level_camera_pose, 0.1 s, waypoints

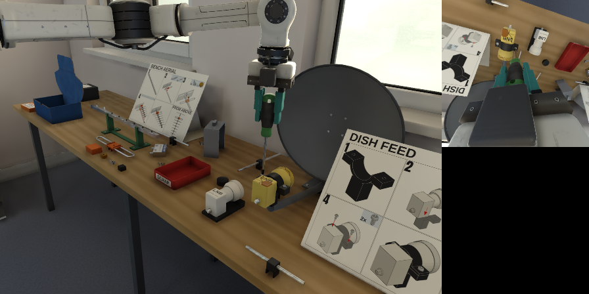R 114 228 715, 0 100 -1, -94 0 35, 33. Base. Camera 526, 1 39 92, 100 -2 0
R528557429500600499406500535033 B500500500

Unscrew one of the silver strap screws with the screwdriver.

R528558429500600500417500444000
